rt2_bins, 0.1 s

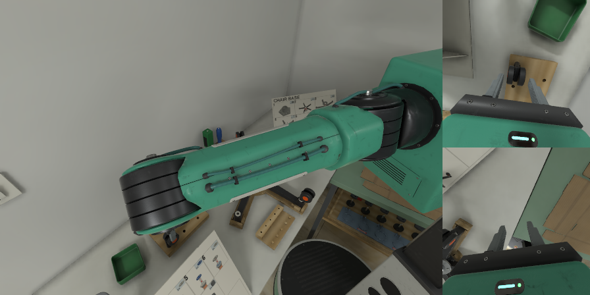R 452 -206 167, 0 0 -100, -45 -89 1, 47. L 268 726 115, -3 5 -100, 86 51 0, 55. Base. Camera -168 610 852, 74 -19 -65, -30 -95 -5

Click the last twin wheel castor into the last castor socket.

0 128 128 128 128 128 128 146 127 128 128 128 128 128 127 128 128 128
